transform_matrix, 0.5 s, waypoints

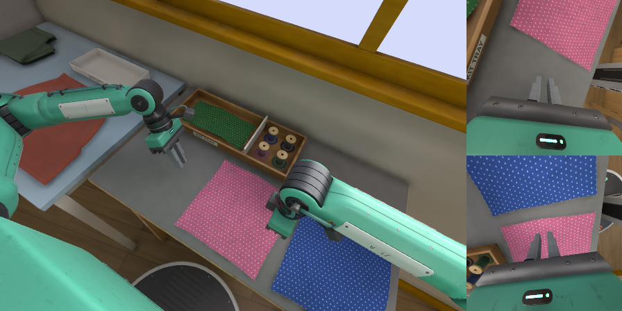R 418 -125 70, 0 0 -100, -100 2 0, 14. L 438 200 54, -12 -44 -89, -95 -20 23, 14. Base. Camera 203 -83 609, 51 24 -83, 51 -86 6
right matrix: -0.016 -1.000 0.003 0.418 -1.000 0.016 0.000 -0.125 0.000 -0.003 -1.000 0.070; gripper: 0.014
left matrix: 0.282 -0.952 -0.117 0.438 -0.872 -0.204 -0.445 0.200 0.400 0.228 -0.888 0.054; gripper: 0.014
base: 0.000 0.000 0.000

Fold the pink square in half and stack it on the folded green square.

right matrix: -0.016 -1.000 0.003 0.418 -1.000 0.016 0.000 -0.126 -0.001 -0.003 -1.000 0.070
left matrix: -0.028 -1.000 -0.008 0.418 -1.000 0.028 0.001 0.086 -0.001 0.008 -1.000 0.066
